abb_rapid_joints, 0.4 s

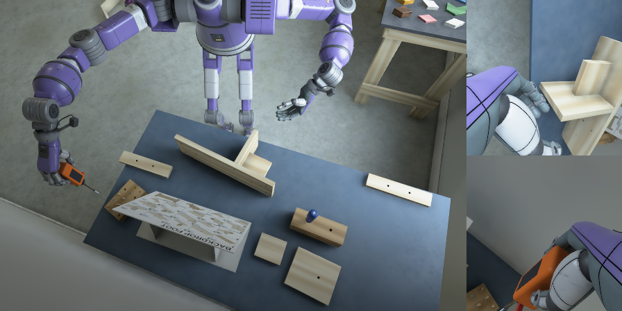R joints 125 39 -84 42 80 -64 9, 719 -380 333, 3 1 -100, 99 -10 3, 35, tips 14 26 124, 21 76 125, 4 77 125, -14 72 122. L joints -29 61 44 123 114 -55 106, 363 281 199, 42 -91 -3, -12 -8 99, 44, tips 15 -17 125, 21 -76 126, 4 -76 125, -12 -76 121. Torso joints 425. Base. Camera 995 251 1194, -40 -12 -91, -12 99 -8
T_ROB_R: MoveAbsJ [124.6,39.4,-83.7,42.3,80.2,-63.8,9.4], vmax, fine, tool0;
T_ROB_R: g_MoveTo 35.2;
T_ROB_R: Set_thumb [14.0,26.1,123.7];
T_ROB_R: Set_index [20.8,75.9,125.2];
T_ROB_R: Set_middle [4.0,76.7,125.4];
T_ROB_R: Set_ring [-13.6,71.6,122.1];
T_ROB_L: MoveAbsJ [-29.0,61.0,43.6,123.0,113.6,-55.3,105.7], vmax, fine, tool0;
T_ROB_L: g_MoveTo 44.2;
T_ROB_L: Set_thumb [15.2,-17.1,124.6];
T_ROB_L: Set_index [20.8,-76.5,125.7];
T_ROB_L: Set_middle [3.8,-76.0,125.4];
T_ROB_L: Set_ring [-12.3,-76.5,121.2];
Set_torso [424.7];
Set_base [0.0,0.0,0.0];

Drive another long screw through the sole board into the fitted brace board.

T_ROB_R: MoveAbsJ [124.6,39.2,-83.7,41.9,80.3,-63.8,9.0], vmax, fine, tool0;
T_ROB_R: g_MoveTo 20.2;
T_ROB_R: Set_thumb [19.5,74.9,96.8];
T_ROB_R: Set_index [20.2,44.4,114.7];
T_ROB_R: Set_middle [4.5,57.8,119.3];
T_ROB_R: Set_ring [-12.5,72.1,121.1];
T_ROB_L: MoveAbsJ [-29.0,61.1,43.5,123.1,113.5,-55.2,105.9], vmax, fine, tool0;
T_ROB_L: Set_thumb [15.5,-17.1,124.8];
T_ROB_L: Set_index [20.9,-76.6,125.7];
T_ROB_L: Set_middle [3.8,-76.2,125.5];
T_ROB_L: Set_ring [-12.3,-76.4,121.1];
Set_base [-25.0,46.7,-0.3];
